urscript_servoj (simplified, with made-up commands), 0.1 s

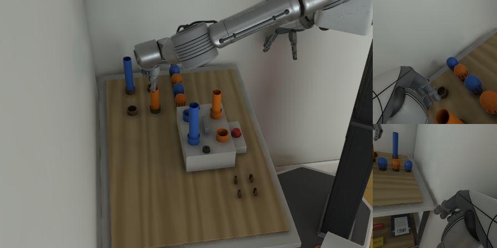R joints -42 19 -27 131 -4 -44 35, 275 -204 900, 5 33 -94, 99 -11 1, 104, tips 9 -10 133, 25 112 135, 7 113 135, -11 113 131. L joints 58 55 -89 93 83 -21 -14, 636 214 940, 0 0 -100, -49 87 0, 44, tips 14 -21 134, 25 -81 136, 7 -81 135, -11 -43 71. Torso joints 939. Base. Camera -49 1509 2079, 29 -68 -68, -92 -39 -1
right: servoj([-0.7323, 0.3252, -0.4634, 2.2841, -0.0680, -0.7625, 0.6080])
right: rq_move(0)
right: set_thumb([0.009, -0.010, 0.133])
right: set_index([0.025, 0.112, 0.135])
right: set_middle([0.007, 0.113, 0.135])
right: set_ring([-0.011, 0.113, 0.131])
left: servoj([1.0092, 0.9661, -1.5612, 1.6319, 1.4406, -0.3746, -0.2377])
left: rq_move(146)
left: set_thumb([0.014, -0.021, 0.134])
left: set_index([0.025, -0.081, 0.136])
left: set_middle([0.007, -0.081, 0.135])
left: set_ring([-0.011, -0.043, 0.071])
set_torso([0.939])
set_base([0.000, 0.000, 0.0000])

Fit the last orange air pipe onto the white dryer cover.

left: servoj([0.9876, 0.9381, -1.5615, 1.5909, 1.4461, -0.3602, -0.2616])
left: rq_move(165)
left: set_thumb([0.014, -0.024, 0.134])
left: set_index([0.025, -0.076, 0.136])
left: set_middle([0.007, -0.077, 0.135])
left: set_ring([-0.011, -0.044, 0.071])
set_base([0.000, 0.000, 0.0001])
